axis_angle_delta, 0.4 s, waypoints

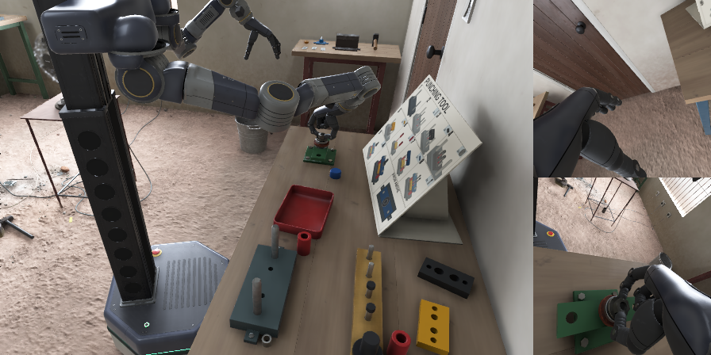R 567 -35 889, 0 0 -100, -53 85 0, 7, tips 16 31 107, 23 62 108, 6 45 63, -10 43 56, -22 42 51. L 426 337 1052, 0 0 -100, -100 0 0, 96, tips 15 12 123, 21 -106 124, 4 -106 125, -13 -107 122, -28 -104 102. Base. Camera 227 -1031 1425, 13 82 -55, 99 -15 0

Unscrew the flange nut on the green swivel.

right position: 0.0 -0.3 0.0; rotation: -0.01 0.00 -1.00 30.8; gripper: 1.3; thumb: 0.0 -0.4 0.1; index: 0.0 0.4 0.0; middle: 0.0 0.0 0.0; ring: 0.0 0.0 -0.1; little: 0.0 0.0 0.0
left position: -0.1 -0.1 0.0; rotation: 0.67 -0.73 0.14 0.1
base: 0.0 0.0 0.0
